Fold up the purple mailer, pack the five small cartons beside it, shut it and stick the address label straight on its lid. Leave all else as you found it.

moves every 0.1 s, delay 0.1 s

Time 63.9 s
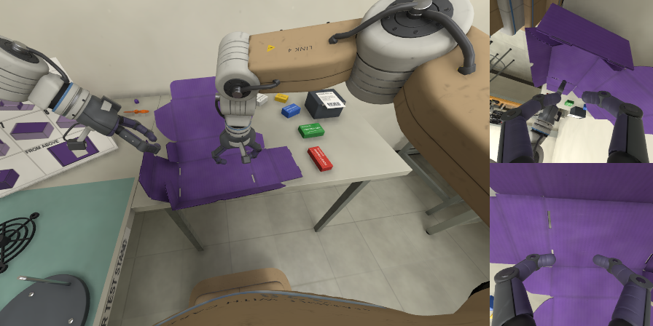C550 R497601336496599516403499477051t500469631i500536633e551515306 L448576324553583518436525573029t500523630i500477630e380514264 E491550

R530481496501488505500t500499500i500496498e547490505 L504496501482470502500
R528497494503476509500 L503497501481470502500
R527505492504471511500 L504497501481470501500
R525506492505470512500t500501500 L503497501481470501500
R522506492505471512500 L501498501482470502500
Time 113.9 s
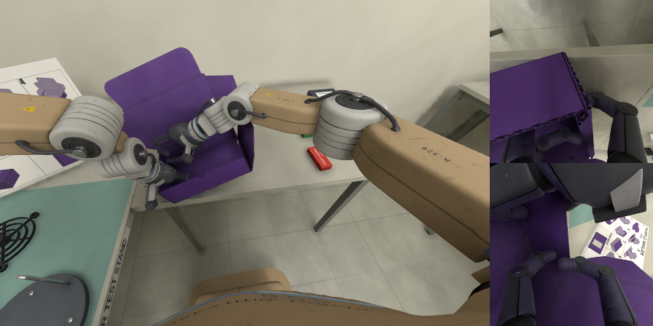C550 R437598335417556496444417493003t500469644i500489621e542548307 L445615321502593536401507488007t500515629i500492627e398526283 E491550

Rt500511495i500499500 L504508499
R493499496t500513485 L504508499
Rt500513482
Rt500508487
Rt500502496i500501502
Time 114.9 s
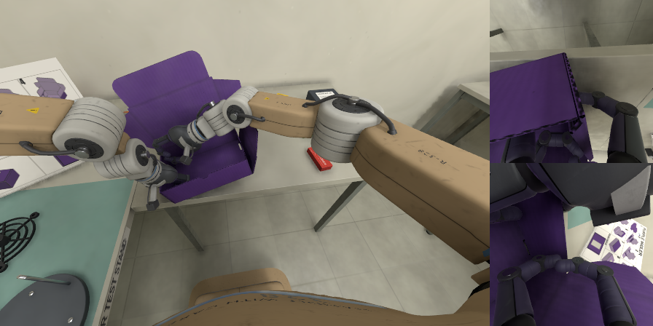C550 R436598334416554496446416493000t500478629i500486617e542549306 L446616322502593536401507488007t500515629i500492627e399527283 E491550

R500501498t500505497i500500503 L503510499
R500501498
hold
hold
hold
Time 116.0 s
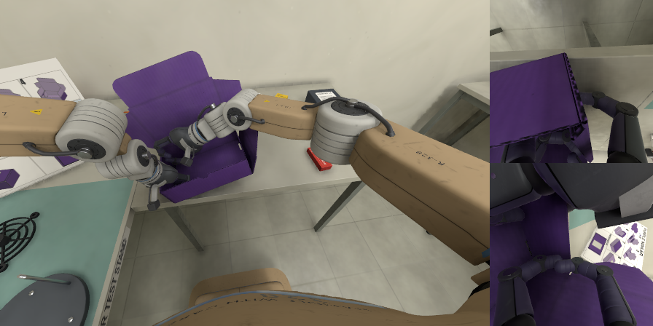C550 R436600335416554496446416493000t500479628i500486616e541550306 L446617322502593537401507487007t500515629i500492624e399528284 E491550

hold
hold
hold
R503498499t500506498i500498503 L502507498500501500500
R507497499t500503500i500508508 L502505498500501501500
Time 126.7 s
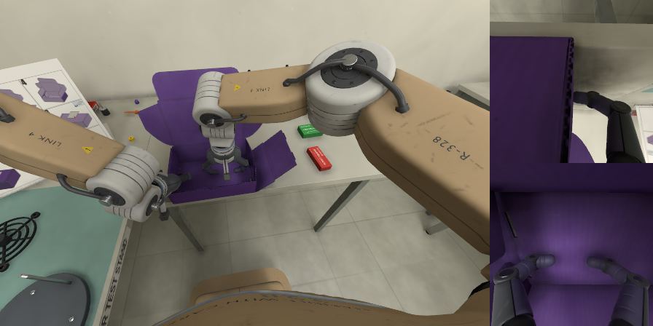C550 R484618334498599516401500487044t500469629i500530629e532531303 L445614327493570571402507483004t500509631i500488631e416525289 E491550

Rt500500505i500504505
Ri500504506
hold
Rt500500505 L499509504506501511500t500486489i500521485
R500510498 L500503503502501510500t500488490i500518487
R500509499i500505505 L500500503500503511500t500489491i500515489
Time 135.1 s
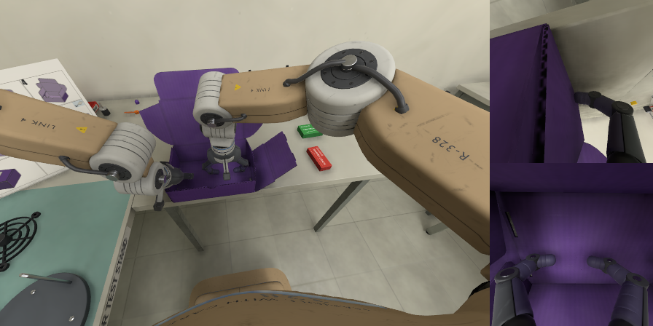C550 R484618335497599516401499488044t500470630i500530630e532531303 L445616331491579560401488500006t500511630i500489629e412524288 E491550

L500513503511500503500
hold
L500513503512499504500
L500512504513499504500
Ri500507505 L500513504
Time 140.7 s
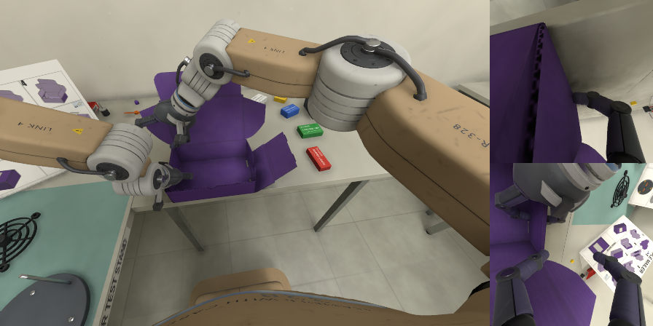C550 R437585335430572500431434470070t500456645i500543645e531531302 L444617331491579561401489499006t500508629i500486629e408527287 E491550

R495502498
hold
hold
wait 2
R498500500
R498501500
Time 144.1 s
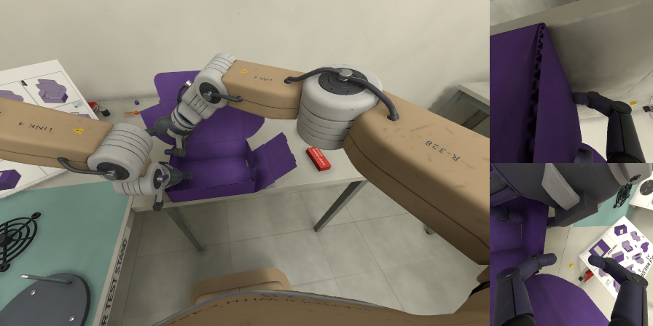C550 R435593335429570501433433469046t500471632i500534634e530537302 L444617331491579561401489499006t500508629i500486629e408528288 E491550

R498511499t500489502
Rt500487504
Rt500485505
Rt500483505
Rt500482506
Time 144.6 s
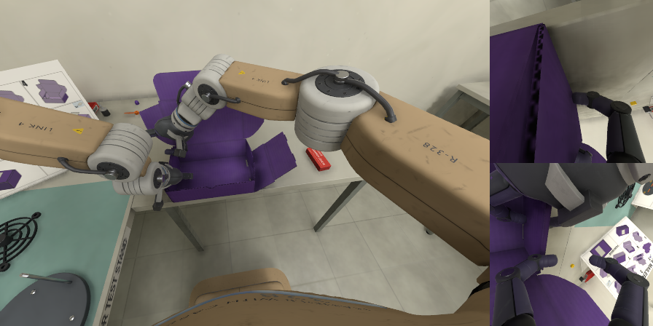C550 R435594336430571501432434468046t500472629i500534634e529537302 L443617332491579561401489499006t500508629i500486629e408528288 E491550

Rt500481505
Rt500481505
Rt500481504
hold
R499512499t500482503
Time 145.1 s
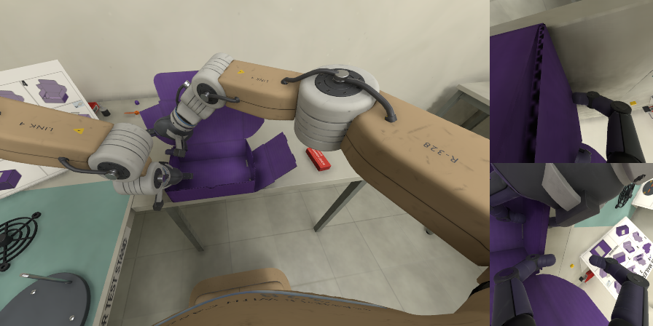C550 R435594336430571501432434468049t500469630i500534634e529536302 L443617332490579560401489499006t500508629i500486629e408528288 E491550

R499513499t500482503
R499513499t500482503 L494513499
R498513499 L494513499504500503500
R498514499t500482504 L494513499505500503500
L495514499
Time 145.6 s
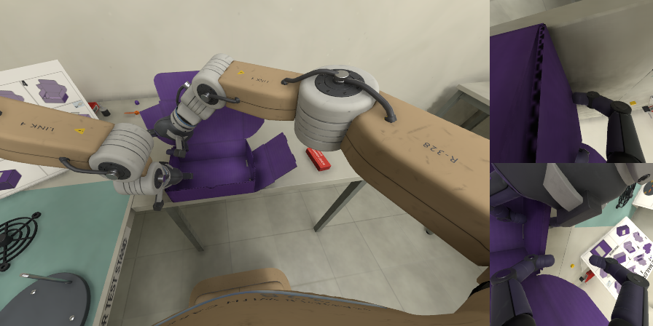C550 R435594336430572502432434468050t500468628i500534634e529537302 L443617332490579561401488499006t500508629i500486630e408528288 E491550

R498515499t500481505 L495514499506500502500
R498516499
L495514499506500503500
R499516499t500480506 L496514499507500503500
Rt500479506
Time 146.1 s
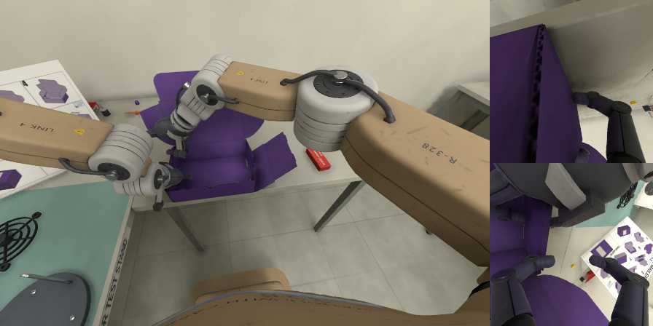C550 R435594336431572502431435468049t500469627i500534634e529537302 L444617332490578561401488499006t500508629i500486630e408528288 E491550

hold
hold
Rt500478507
hold
hold
Rt500477507
hold
hold
Rt500476507
hold
hold
Rt500476507
hold
Rt500475507
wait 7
Rt500475507
hold
hold
hold
hold
R498510499 L495513500506499503500
R498504499 L495511500505499502500
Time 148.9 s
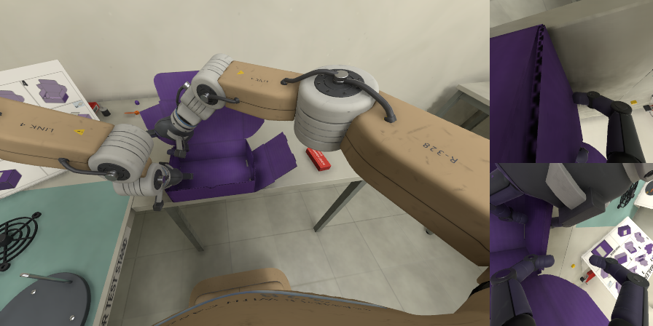C550 R436594336431572502431435468050t500467628i500534634e529536302 L444617332491579561401489500006t500509629i500486630e408528288 E491550

R498499499t500477505 L495510500505499502500
R501494500t500495502i500497497 L495509500504500502500
R511482500497501503500t500508499i500497499 L496508500503500503500
R522470500495503503500t500517496i500491498 L496507500502500502500
R535471500495504502500t500519494i500485496 L496506500
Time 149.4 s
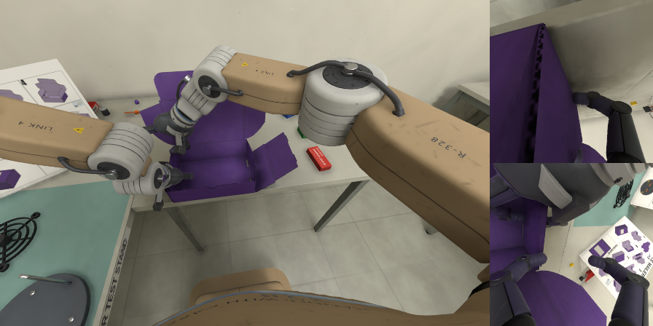C550 R439588335429571501432432471053t500462632i500532633e537532305 L444616331490579560401488499006t500508629i500486630e409527287 E491550

R544481501495504501500t500515495i500482494e552492519 L496506500503500502500
R548486502495503501500t500496502i500505499
R549486503495503501500
R549486503495503501500
R549487503494503500500t500498500i500506501
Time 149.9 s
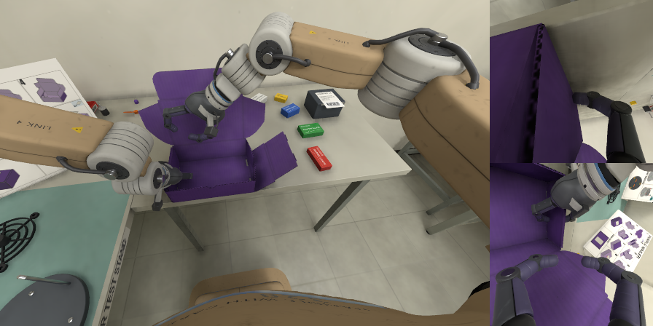C550 R462577337428569501432429482041t500469630i500527630e565530312 L444616331490579560401488499006t500508629i500486630e409527287 E491550

R548488502494503500500
R545488502495503500500
R527493501
R510497500
hold
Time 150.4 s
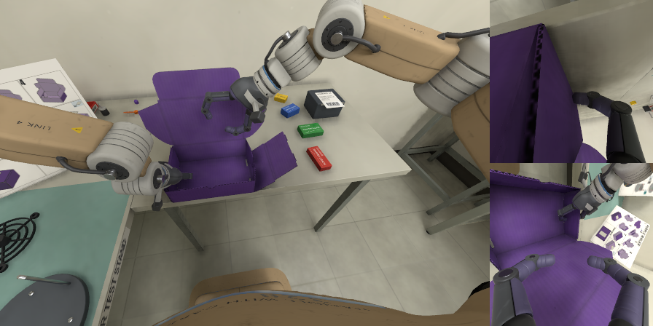C550 R482572338427569499432427490045t500469630i500531631e580529311 L443616331490579560401488499006t500508629i500486630e408527287 E491550

hold
R522503499500501501500e522503495
R544507499500501503500e545509490
R555508500501501504500 L498505500502500502500
R555509500501501503500 L498505499501500501500
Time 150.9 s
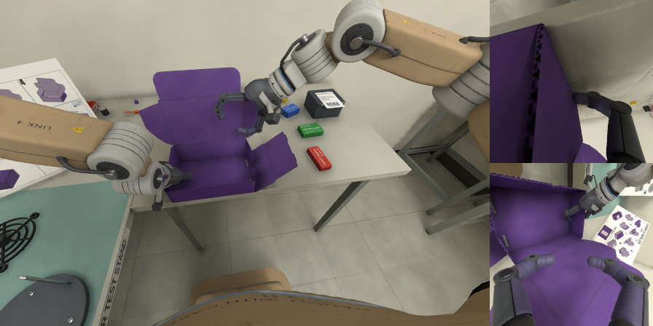C550 R495574338425567500434426491045t500469630i500531631e596532307 L444616331490579560401488499006t500508629i500486630e409527287 E491550

R553508500500501503500 L498504499
R553508500500501504500
R553511500501501504500
R552514500501501503500
R548518501500501503500
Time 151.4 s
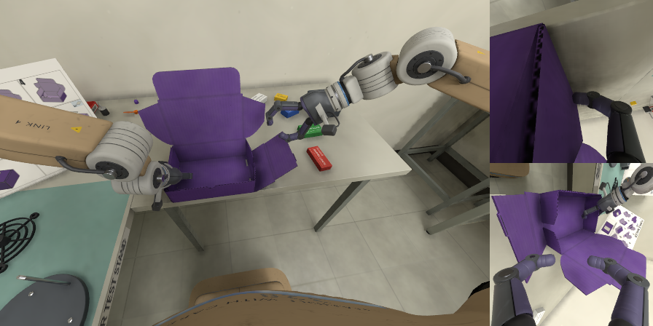C550 R521579339421562503438422491045t500469630i500531631e615538296 L444616330490580560401488499006t500509629i500486630e408527287 E491550

R542525502500501504500
R526538501500501505500e511515487
R508546500500501506500e502520496
R498548499499500506500e495524501
R495543498499500506500e493523502
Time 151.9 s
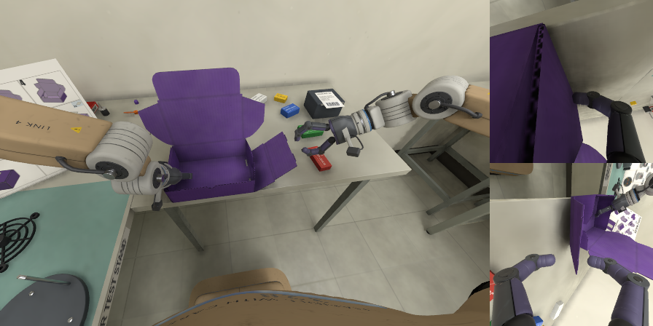C550 R538599340416554505446416493045t500469630i500531631e623548287 L443616331490580560401488499006t500509629i500486630e408527287 E491550

R496526498
R498509498500501501500
hold
Rt500498501
hold
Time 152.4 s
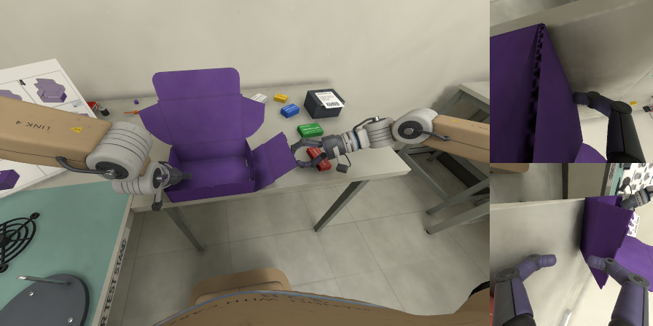C550 R537608340414550505450414493044t500470630i500531631e622551287 L443616331490580560401488499006t500509629i500486630e408527287 E491550

Rt500497501
R497499499
R489496497t500496501
R478491496500500501500
R463480494500500502500
R454470493500500503500t500501500
R450473492499500504500
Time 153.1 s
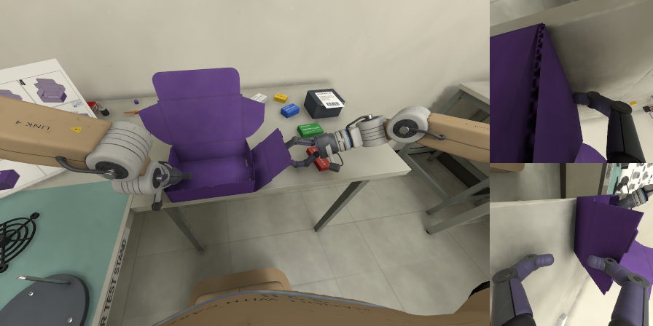C550 R526602338413549504451413493048t500467631i500531631e619552290 L443616331490580560401488499006t500509629i500486630e408527287 E491550

R450483492
R451493492500500503500
R456500492t500499501
R472503494500500499500t500503499i500495498
R488503497501500494500t500507498i500489497
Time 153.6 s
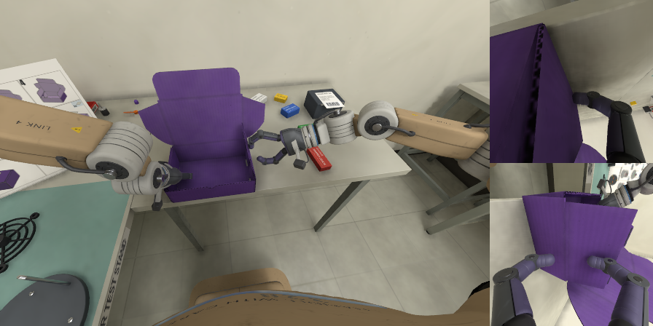C550 R501597335411545504455411494045t500467631i500529629e608556298 L443616330490580560401488499006t500509629i500486630e408527287 E491550

R494504498503500485500t500513495i500482493e486480514
R494506497504500476500t500520491i500473487e475470521 L498504499501500501500
R493506497504500471500t500514495i500482494
R493506497504500470500t500508499i500494502
R495509498504500471500t500500505i500506508
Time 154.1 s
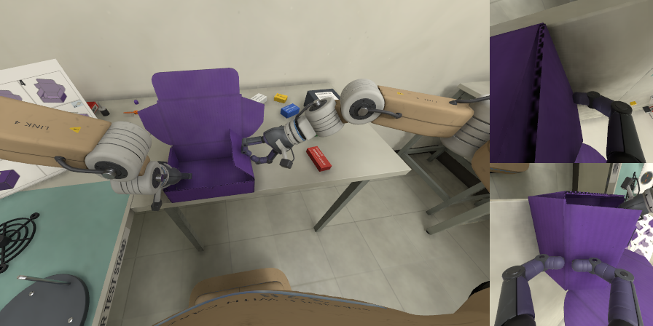C550 R499600334432573507427432490002t500486622i500505619e594542307 L443616331490580560401488499006t500509629i500487630e407527287 E491550

R497511498504500473500t500496505i500508507
R498516497504500477500t500494507i500510508
R499520495504501481500i500511508
R500524493505502483500i500511509
R501528490507502484500t500492512i500509510
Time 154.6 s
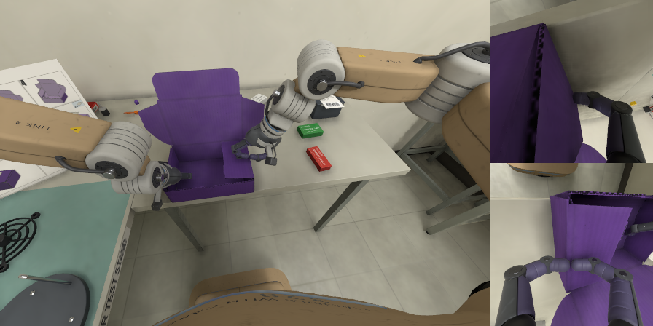C550 R500603335465593515406467486002t500490617i500509620e573531312 L443617331490580560401488499006t500509629i500487630e408527287 E491550

R499499500500500500500t500491514i500510512 L499499499500500500500
R499499499497499503500t500493513i500507511
Rt500497508i500501505
Rt500501504i500496501 L501500499
hold
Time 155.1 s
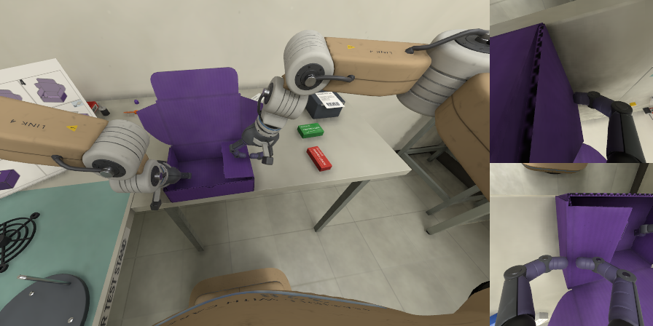C550 R501602335470594518405472486010t500487624i500514626e573529312 L443616331491580559401489499006t500509629i500487630e407527286 E491550

Rt500500504
Rt500499504i500498502
R497503497501499498500t500497504i500500502
R496500496502499496500t500492505i500506503
R495501496501499496500t500490505i500511504
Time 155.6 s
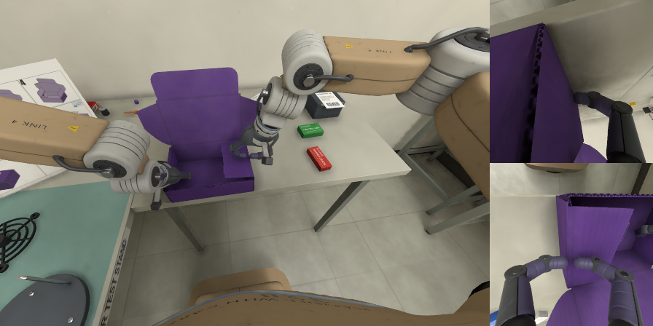C550 R500601335472594519404475485010t500485626i500512626e571528311 L443616330491580559401489499006t500509629i500487630e407527286 E491550

R495503496501500497500e487494499
R496505497500500497500t500488504i500515504
R497506497500500498500t500490505i500513504
R497507497t500486506i500516503
R497508497t500486508i500513503
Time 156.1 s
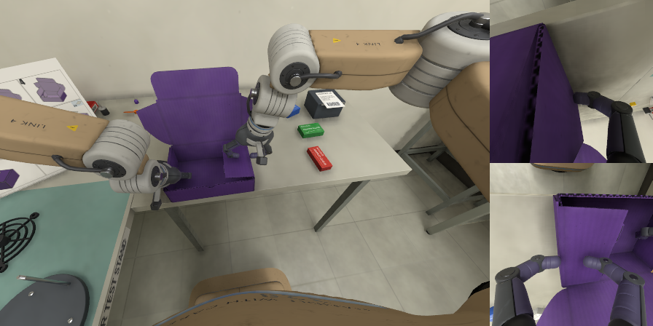C550 R498600335476595520403479485036t500476626i500528630e566525311 L443616330491580559401489499006t500509629i500487630e408526286 E491550

R497509497t500483507i500513502
R498510497499500500500t500484507i500510501
R499513497499500499500t500485507i500506500
R500517497500500498500t500488507i500502500
R501520497501500499500i500499500
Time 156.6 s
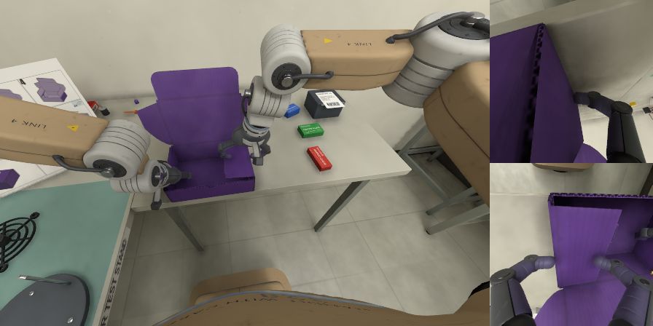C550 R497601335479596521403482484055t500469623i500540631e562525311 L443616331491580559401489499006t500509629i500487630e408527287 E491550

R501523496501501500500t500491509i500497500
R501526494501501500500t500491511i500495500
R500529493501500499500t500492512i500494500 Li500514492
R500499499t500493515i500493500 L500499500500500500500
Rt500493517i500493500
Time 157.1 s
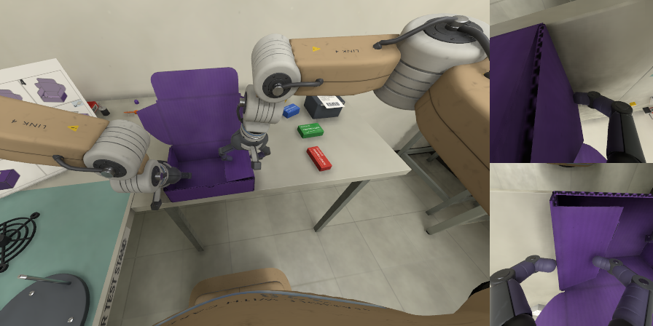C550 R497603334483596522402487483054t500466629i500536631e560525311 L443616331491580559401490499006t500509629i500487630e407526286 E491550

Rt500500504i500494500
R502500499t500503498
Ri500496500
Rt500502498
R501501499
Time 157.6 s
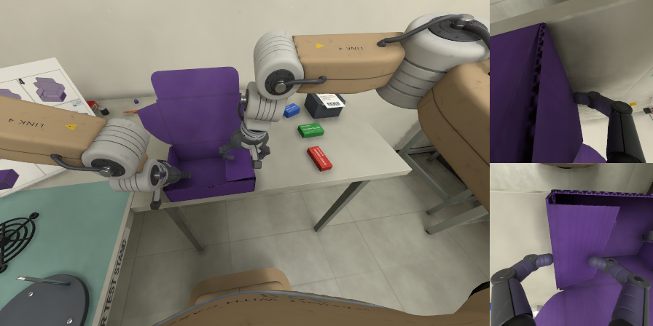C550 R497602335481595523402485484049t500466631i500532631e561525310 L443616330491580559401489499006t500509629i500487630e407526286 E491550

R501502499e498496499
R501503499t500501499e498495499
R500503499e499499500
R500504499t500501499e498501500
R501504499i500499500e498502500
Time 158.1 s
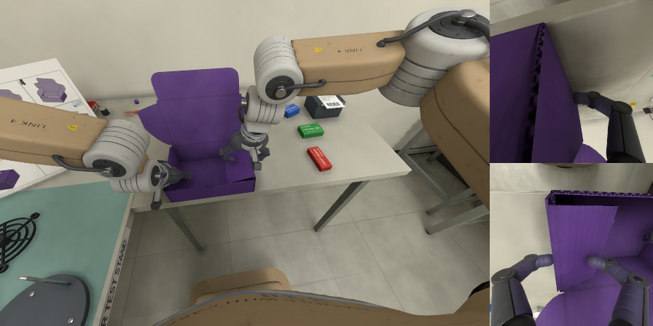C550 R497604335481595523402485484047t500467630i500531631e561524310 L443616331491580559401489499006t500509629i500487630e407527286 E491550

R501504499e500505501
R500503499e500505501
R500504499e497503500
R500504498t500500501i500501501e497502500
Re499504501
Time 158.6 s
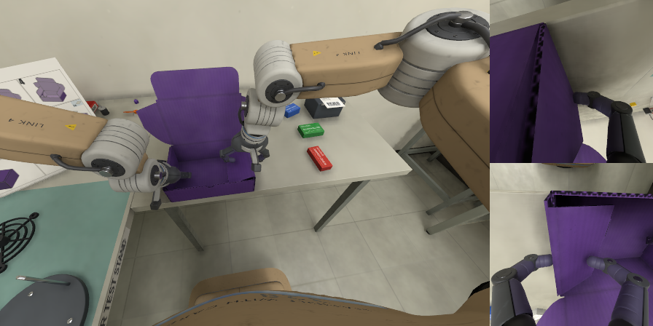C550 R497606335481595523402485484046t500467630i500530630e561524310 L443616330491580559401489499006t500509629i500487630e407526286 E491550

Ri500502501
R501501499i500502501
Rt500501501
hold
R501502498500501501500i500501501
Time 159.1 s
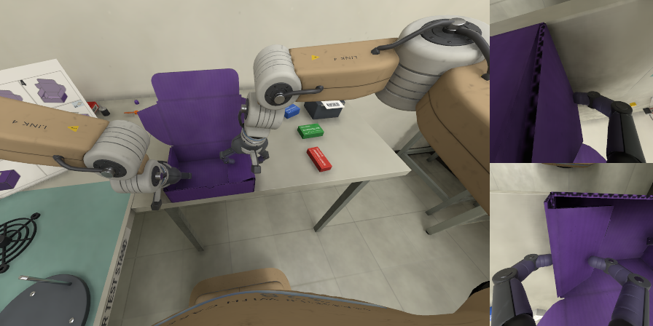C550 R497607335481595523402485484048t500467631i500532630e561526311 L443617331491580559401489499006t500509629i500487630e407527286 E491550

R501505498500502501500
R501506497501501500500i500501501
R501506496501501499500t500500501
R501506496501500499500
R501505497502500499500i500498500
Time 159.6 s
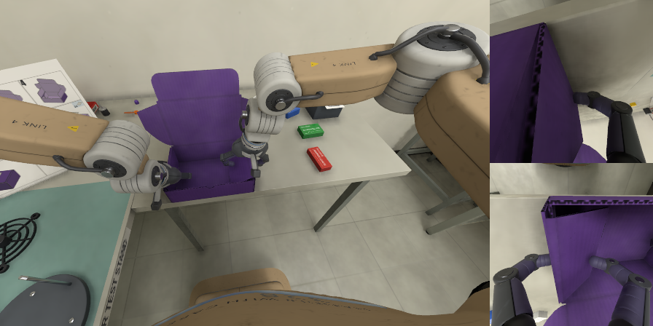C550 R498610334481595525402484486050t500467632i500533631e561528311 L443617331491580559401489499006t500509629i500487630e407527286 E491550

R501505497t500503499i500493499
R502505496501500499500i500493498
R503505497501500499500
R504504497501500499500t500503498
R503503497501500499500i500496499
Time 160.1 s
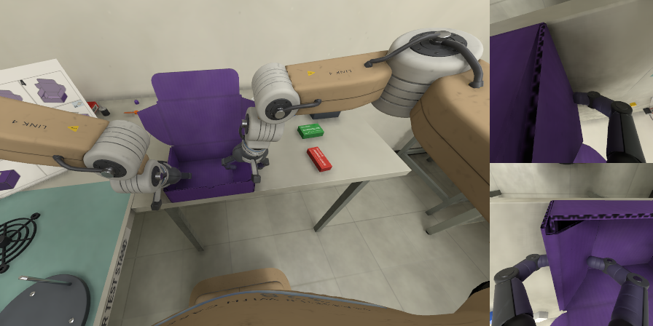C550 R498612333482595527402486486043t500470631i500529630e561529311 L443617331491580559401489499006t500509629i500487630e407527286 E491550

Rt500504498i500493499
hold
hold
Rt500503500i500494499
Rt500504499i500494498
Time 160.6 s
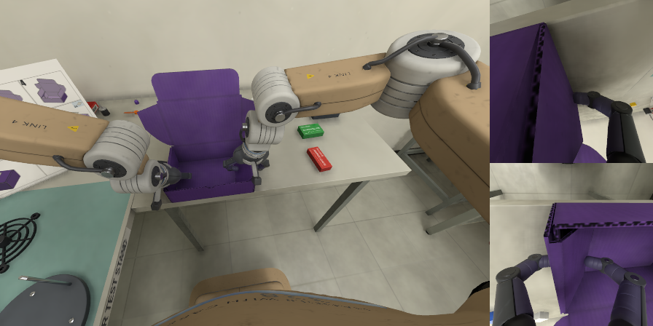C550 R499613333483595527402486486036t500473629i500525630e561529311 L443617330491580559401489499006t500509629i500487630e407527286 E491550

Rt500502500i500497500
R502498499t500501500i500499500
hold
Rt500502500i500498500
Ri500497499
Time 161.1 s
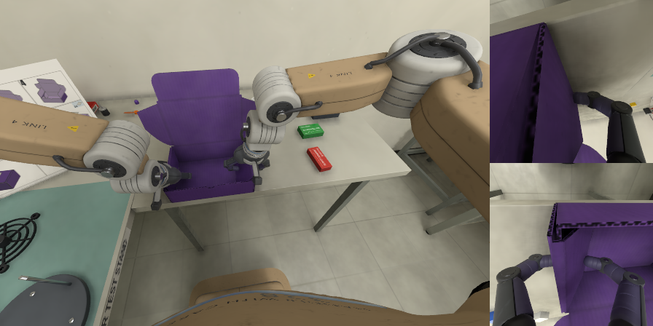C550 R499613333483595527402486486035t500474630i500525630e561529311 L443617331491580559401489499006t500509629i500487630e407527286 E491550

Ri500498500
Ri500497499
R501500498t500503499i500495498
R502501497501500499500t500504498i500493497
R503501497t500506498i500489496
R504501496502500499500t500507498i500488496
R504501497502500500500
R503501497502500500500t500506498i500491497
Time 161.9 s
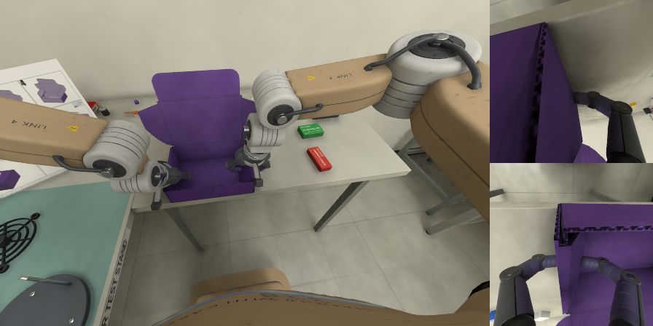C550 R500614332484594529402488486022t500479628i500518628e561530311 L443617330491580559401489499006t500509629i500487630e407527286 E491550

R503501497502500500500t500506498i500492497
R504501497502500499500t500507499i500491497
R504502498t500508498i500488495 L500499499
R505503497501500499500t500509496i500485492
R505504497502500499500i500483491
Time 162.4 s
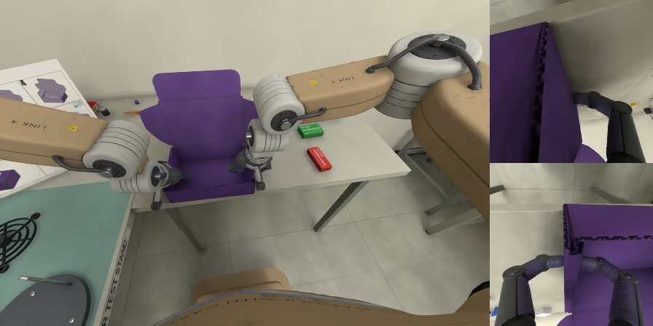C550 R502614332484593532402488485018t500483628i500518628e562530311 L443617330491580559401490500005t500509629i500487630e407527286 E491550

R505505497t500509495i500481490
R504505497501500500500
R504505498500500502500t500509495i500480490
R504505498499500505500t500510495i500479489
R503504498499500507500
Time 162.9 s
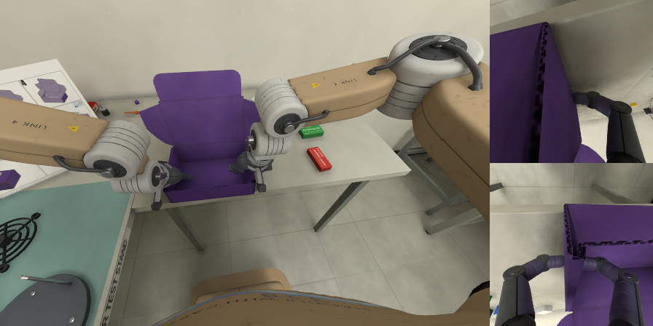C550 R502614332482592534402486486018t500484628i500518628e565531312 L444617331491580559401490500005t500508629i500486630e408527286 E491550

R503503498498500508500i500478488
R503502498498500508500
R502502498499499506500t500513494i500475485e516504500
hold
R501503498501500495500
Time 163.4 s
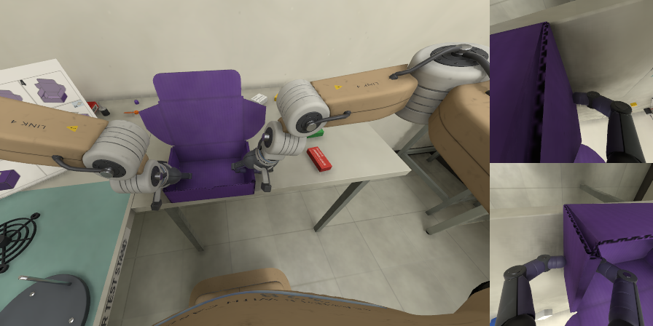C550 R502613331470590532405474486014t500485627i500516628e573531312 L443616330491580559401490500005t500508629i500487630e407526286 E491550

R500504498502500487500
R500506499502500484500
R501508499502500484500e458493495
R501509498502500484500e455489491
R500507498502500486500t500511497i500482492e458490489
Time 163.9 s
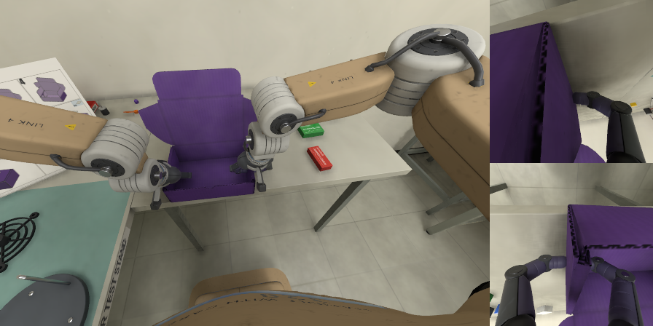C550 R503615332492593535401497485006t500488625i500510624e553526310 L443616331491580559401489499005t500508629i500487630e407527286 E491550

R500507498502500491500e473496492
R501506499501500498500t500512495e491499497
R502504499498499508500
R502501499497499514500
R502501499498499511500
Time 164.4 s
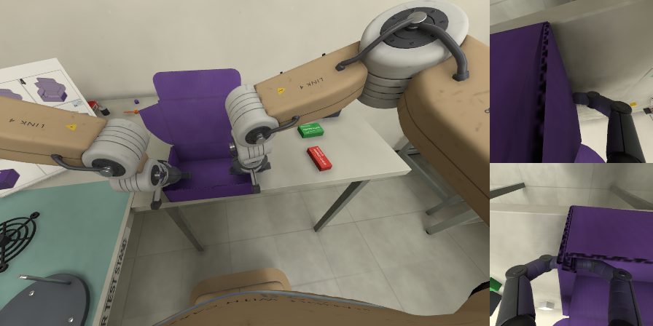C550 R503615332495593535401500486005t500488627i500510625e555523310 L444616331491580559401490499005t500508629i500487630e407526287 E491550

Rt500512493i500481490
hold
Rt500514492i500479487
B501500501
B506498506
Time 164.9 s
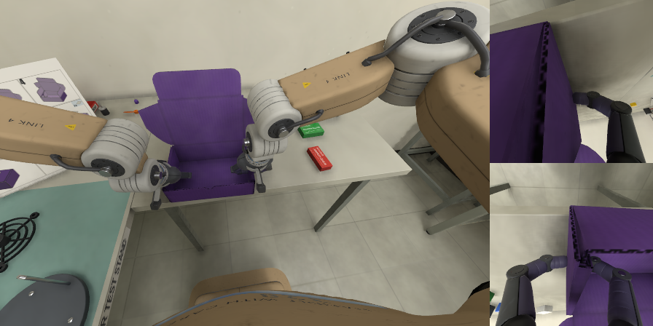C550 R503614331488593534401493485005t500488627i500510626e557523310 L443616331491580559401490499005t500508629i500487630e407526286 E491550

B515494516
B525491526
B531489532
B535487536
B535487537
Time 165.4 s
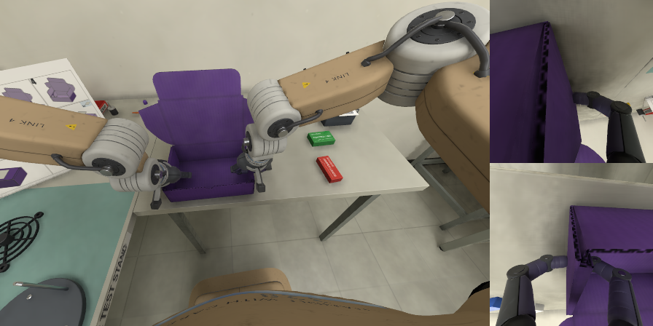C550 R503614332488593534401493485005t500488628i500510627e557523313 L443616331491580559401490499005t500508629i500487630e407527287 E491550

B532488534
B526491528
B517494518
hold
hold
